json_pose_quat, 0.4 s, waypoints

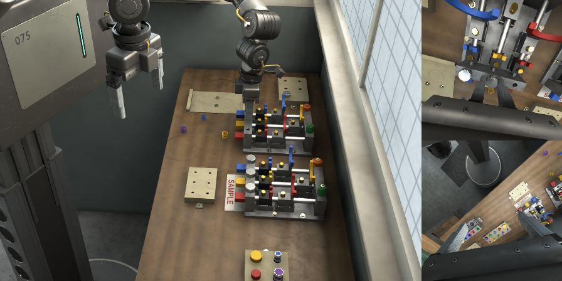R 312 43 406, 0 0 -100, 0 100 0, 110. L 323 507 87, 0 0 -100, 51 -86 0, 25. Base. Camera 875 -576 964, -42 65 -63, 84 54 0
{"right": {"position": [0.312, 0.043, 0.406], "rotation": [0.002, -0.001, 1.000, 0.001], "gripper": 0.110}, "left": {"position": [0.323, 0.507, 0.087], "rotation": [0.001, -0.964, -0.265, 0.001], "gripper": 0.025}, "base": [0.000, 0.000, 0.000]}

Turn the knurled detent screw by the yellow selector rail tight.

{"right": {"position": [0.312, 0.042, 0.406]}, "left": {"position": [0.323, 0.506, 0.086], "rotation": [0.000, -0.980, 0.197, 0.002], "gripper": 0.000}}
